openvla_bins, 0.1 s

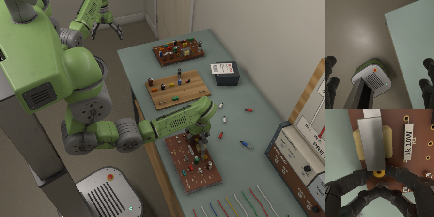R 149 125 1291, -3 50 87, -97 19 -14, 11, tips 18 -14 146, 18 13 146, -18 5 144, -18 -6 144. L -296 -391 1529, 0 63 78, 100 1 -1, 126, tips 18 74 147, 18 -74 147, -18 -74 147, -18 74 147. Base. Camera 1124, -1 -63 -77

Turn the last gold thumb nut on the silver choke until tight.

130 128 128 129 150 155 0 128 122 130 128 136 132 128 134 131 128 123 131 128 128 128 128 128 128 255 128 128 128 128 128 128 128 128 128 128 128 128 128 128 128
